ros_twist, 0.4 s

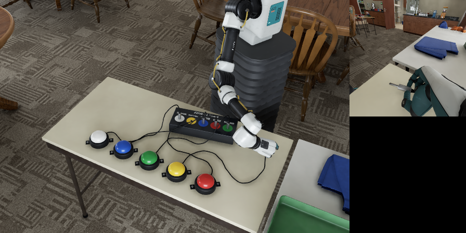R 439 -299 43, -33 40 -86, 75 67 2, 3, tips 18 35 106, 18 60 108, 7 46 62, -10 43 56, -22 42 51. Base. Camera 1182 -1265 1315, -62 39 -68, 53 85 0

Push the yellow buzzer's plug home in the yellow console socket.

twist: {linear: {x: 0.031, y: -0.028, z: 0.140}, angular: {x: -0.35, y: -0.49, z: 0.09}}
gripper: {position: 0.000}
thumb: {thumb_x: -0.001, thumb_y: 0.000, thumb_z: 0.000}
index: {index_x: 0.000, index_y: 0.000, index_z: 0.000}
middle: {middle_x: 0.000, middle_y: 0.000, middle_z: 0.000}
ring: {ring_x: 0.000, ring_y: 0.000, ring_z: 0.000}
little: {little_x: 0.000, little_y: 0.000, little_z: 0.000}
cmd_vel: {linear: {x: 0.000, y: 0.000}, angular: {z: 0.000}}
